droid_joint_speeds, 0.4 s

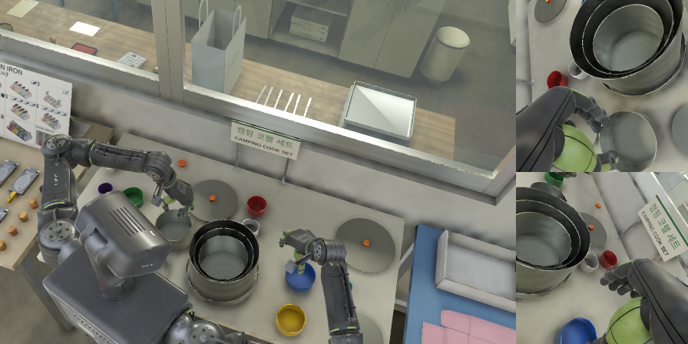R joints 88 71 -81 111 106 -62 -24, 438 -245 250, 0 0 -100, 48 88 0, 84, tips 15 -3 125, 21 96 126, 3 97 125, -13 96 122, -27 94 107. L joints 83 52 -79 123 83 -79 13, 379 156 204, -15 29 -95, -52 79 33, 29, tips 15 -24 124, 24 -68 125, 6 -70 125, -10 -40 66, -21 -39 60. Torso joints 453. Base. Camera -200 -408 1441, 56 27 -78, 55 -83 9

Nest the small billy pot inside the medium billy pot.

[0.00, 0.00, 0.00, -0.02, 0.00, -0.01, 0.01, 0.13, 0.000, 0.000, 0.000, 0.000, 0.000, 0.000, 0.000, 0.000, 0.000, 0.000, 0.000, 0.000, 0.000, 0.000, 0.000, -0.31, 0.16, -0.23, -0.09, -0.34, 0.25, 0.30, 0.71, 0.000, 0.017, 0.003, 0.001, -0.012, 0.001, 0.000, -0.007, 0.001, 0.000, 0.001, 0.004, 0.000, 0.000, 0.004, 0.003, 0.000, 0.000, 0.000]
